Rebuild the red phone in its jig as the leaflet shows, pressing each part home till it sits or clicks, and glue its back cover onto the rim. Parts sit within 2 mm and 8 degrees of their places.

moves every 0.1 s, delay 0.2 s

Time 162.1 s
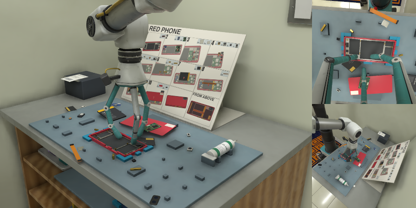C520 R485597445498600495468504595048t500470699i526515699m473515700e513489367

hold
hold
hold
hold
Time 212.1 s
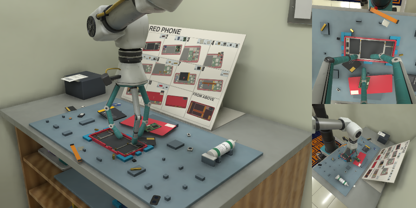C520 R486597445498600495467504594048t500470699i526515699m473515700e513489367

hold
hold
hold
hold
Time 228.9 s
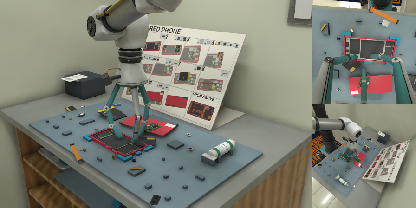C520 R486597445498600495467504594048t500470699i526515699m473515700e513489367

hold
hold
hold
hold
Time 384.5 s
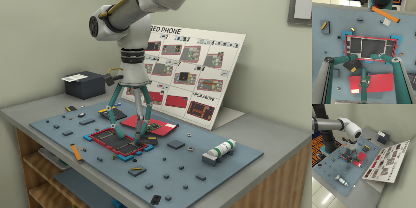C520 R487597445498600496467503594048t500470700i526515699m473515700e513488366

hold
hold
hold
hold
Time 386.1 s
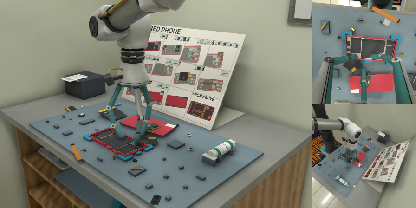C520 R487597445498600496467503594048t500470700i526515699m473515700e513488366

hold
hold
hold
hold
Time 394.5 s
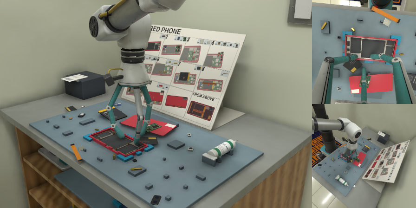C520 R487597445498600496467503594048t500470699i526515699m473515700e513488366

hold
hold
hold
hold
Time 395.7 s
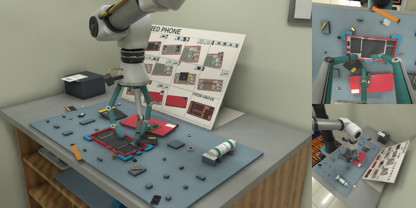C520 R487597445498600496467503594048t500470699i526515699m473515700e513488366

hold
hold
hold
hold
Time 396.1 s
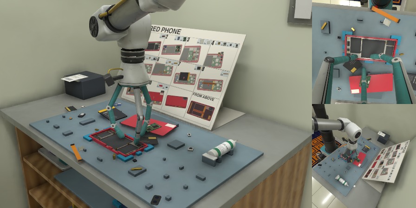C520 R487597445498600496467503594048t500470699i526515699m473515700e513488366

hold
hold
hold
hold
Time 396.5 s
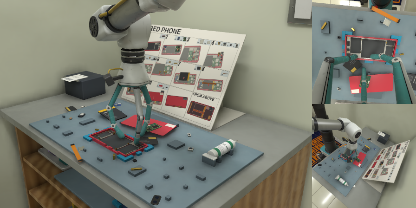C520 R487597445498600496467503594048t500470699i526515699m473515700e513488366

hold
hold
hold
hold
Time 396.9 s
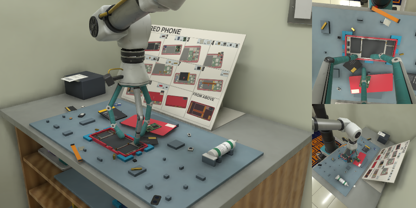C520 R487597445498600496467503594048t500470699i526515699m473515700e513488366

hold
hold
Rt500492503
hold
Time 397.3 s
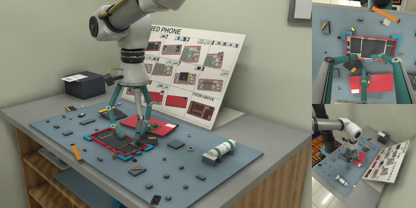C520 R487597445498600496467503594048t500470699i526515699m473515700e513488366

hold
hold
hold
hold
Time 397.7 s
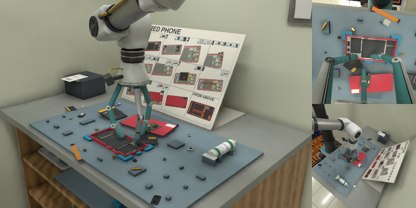C520 R487597445498600496467503594048t500470700i526515699m473515700e513488366

Rt500491502
hold
hold
hold
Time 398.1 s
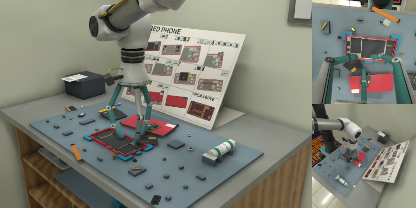C520 R487597445498600496467503594048t500470700i526515699m473515700e513488366

hold
hold
hold
hold
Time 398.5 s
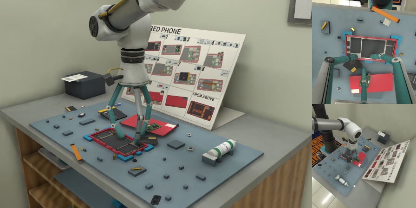C520 R487597445498600496467503594048t500470700i526515699m473515700e513488366

hold
Rt500492501
hold
hold
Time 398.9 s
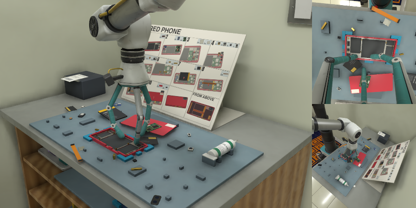C520 R487597445498600496467503594048t500470700i526515699m473515700e513488366

hold
hold
Rt500492503
hold
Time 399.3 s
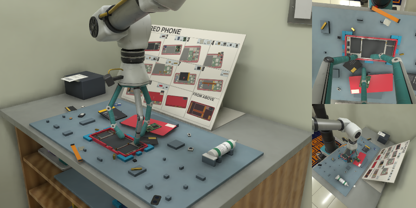C520 R487597445498600496467503594048t500470699i526515699m473515700e513488366

hold
hold
hold
hold
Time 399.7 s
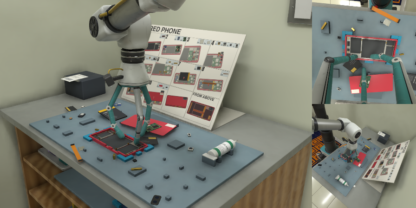C520 R487597445498600496467503594048t500470699i526515699m473515700e513488366

hold
hold
hold
hold
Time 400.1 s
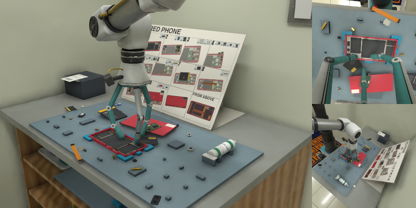C520 R487597445498600496467503594048t500470699i526515699m473515700e513488366

hold
hold
hold
Rt500491503
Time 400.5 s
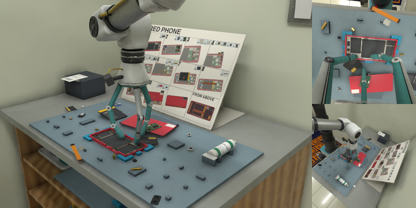C520 R487597445498600496467503594048t500470699i526515699m473515700e513488366

hold
hold
hold
hold
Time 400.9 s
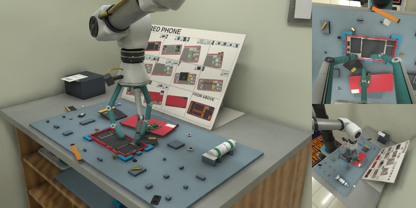C520 R487597445498600496467503594048t500470700i526515699m473515700e513488366

hold
hold
hold
hold
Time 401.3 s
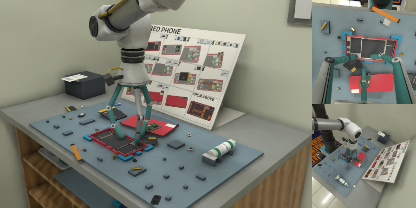C520 R487597445498600496467503594048t500470700i526515699m473515700e513488366

hold
hold
hold
hold
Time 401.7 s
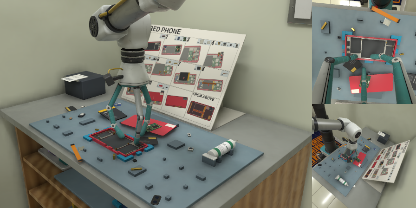C520 R487597445498600496467503594048t500470700i526515699m473515700e513488366

hold
hold
hold
hold
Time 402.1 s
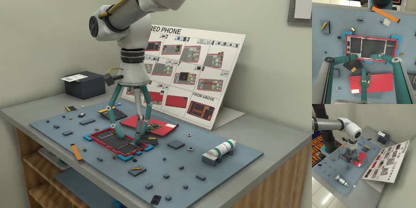C520 R487597445498600496467503594048t500470700i526515699m473515700e513488366

hold
hold
Rt500492502
hold
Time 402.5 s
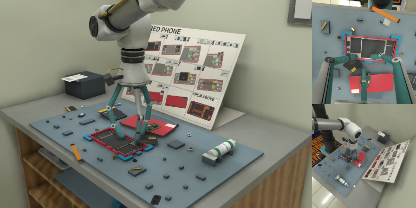C520 R487597445498600496467503594048t500470700i526515699m473515700e513488366

hold
hold
hold
hold
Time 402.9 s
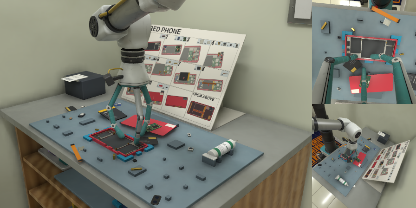C520 R487597445498600496467503594048t500470700i526515699m473515700e513488366

hold
hold
hold
hold
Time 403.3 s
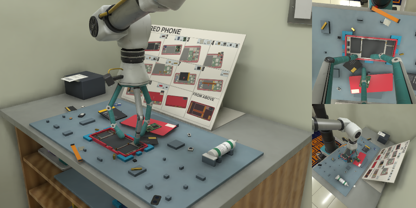C520 R487597445498600496467503594048t500470700i526515699m473515700e513488366

hold
hold
hold
hold
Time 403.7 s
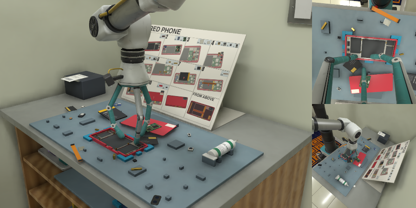C520 R487597445498600496467503594048t500470700i526515699m473515700e513488366

hold
hold
hold
hold
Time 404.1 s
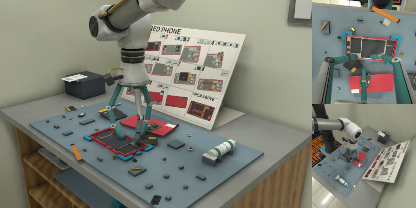C520 R487597445498600496467503594048t500470700i526515699m473515700e513488366

Rt500491501
hold
hold
hold
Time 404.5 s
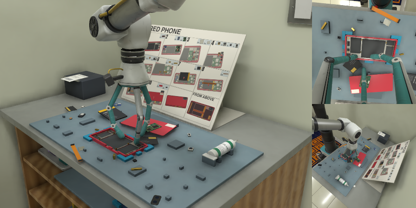C520 R487597445498600496467503594048t500470699i526515699m473515700e513488366

Rt500492503
hold
hold
hold
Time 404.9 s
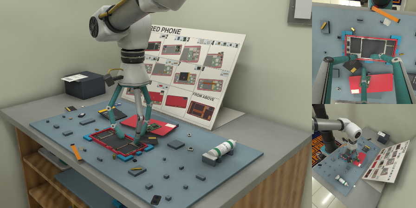C520 R487597445498600497467502594048t500470699i526515699m473515700e513488366

hold
hold
hold
hold
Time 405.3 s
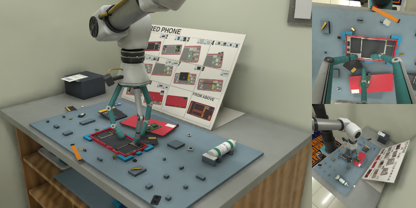C520 R487597445498600496467503594048t500470699i526515699m473515700e513488366

hold
Rt500492503
hold
hold
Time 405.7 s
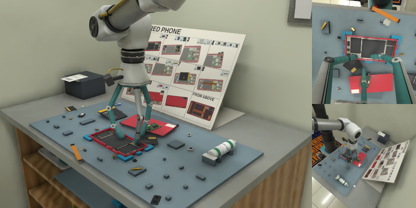C520 R487597445498600496467503594048t500470699i526515699m473515700e513488366

hold
Rt500491503
hold
hold
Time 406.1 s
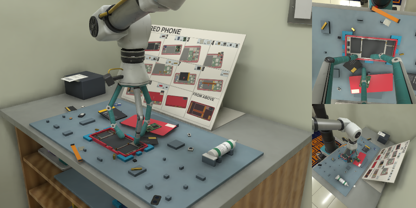C520 R487597445498600496467503594048t500470700i526515699m473515700e513488366

hold
hold
Rt500491502
hold
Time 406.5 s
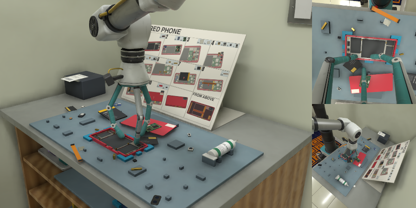C520 R487597445498600496467503594048t500470700i526515699m473515700e513487366

hold
hold
hold
hold
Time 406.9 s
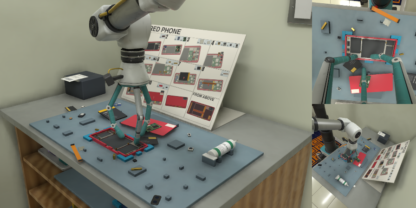C520 R487597445498600496467503594048t500470700i526515699m473515700e513488366

hold
hold
Rt500492501
hold
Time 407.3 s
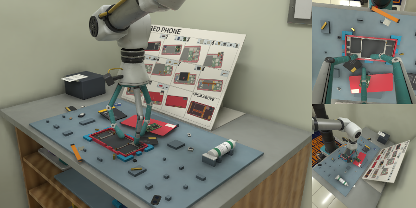C520 R487597445498600496467503594048t500470700i526515699m473515700e513488366

hold
hold
hold
Rt500492503
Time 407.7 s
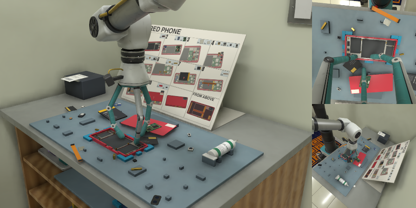C520 R487597445498600496467503594048t500470699i526515699m473515700e513488366

hold
hold
hold
hold
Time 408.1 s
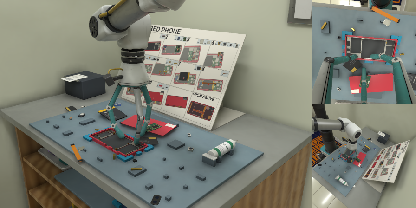C520 R487597445498600496467503594048t500470699i526515699m473515700e513488366

hold
hold
hold
hold
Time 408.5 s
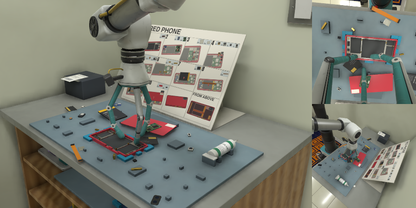C520 R487597445498600496467503594048t500470699i526515699m473515700e513488366

hold
hold
hold
hold
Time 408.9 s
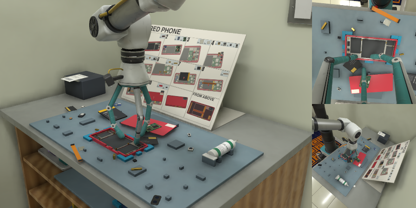C520 R487597445498600496467503594048t500470699i526515699m473515700e513488366

hold
hold
Rt500491503
hold
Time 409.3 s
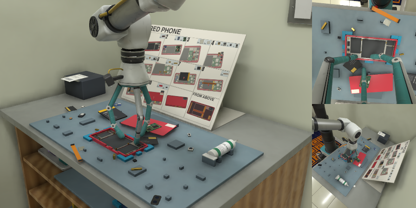C520 R487597445498600496467503594048t500470699i526515699m473515700e513488366

hold
hold
hold
hold
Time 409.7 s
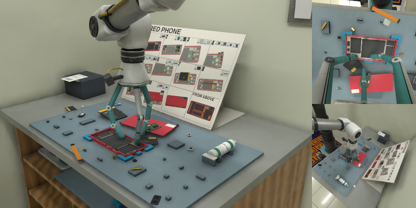C520 R487597445498600496467503594048t500470700i526515699m473515700e513488366

hold
Rt500491502
hold
hold
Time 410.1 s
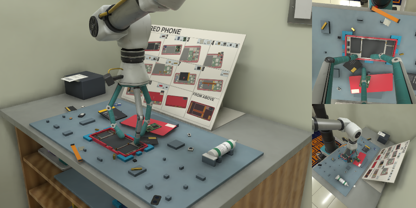C520 R487597445498600496467503594048t500470700i526515699m473515700e513488366

hold
hold
Rt500492502
hold
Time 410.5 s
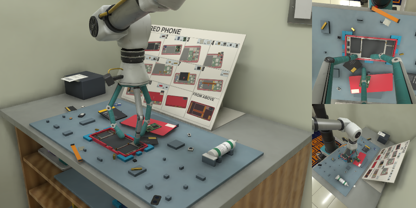C520 R487597445498600496467503594048t500470700i526515699m473515700e513488366

hold
hold
hold
hold
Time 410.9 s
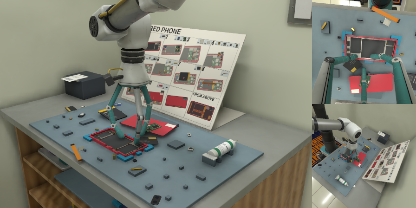C520 R487597445498600496467503594048t500470700i526515699m473515700e513488366

hold
hold
hold
hold
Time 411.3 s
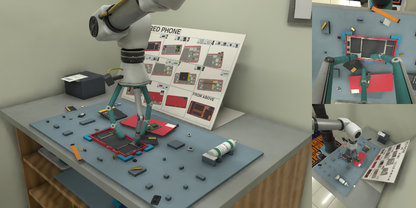C520 R487597445498600496467503594048t500470700i526515699m473515700e513488366

hold
hold
hold
hold
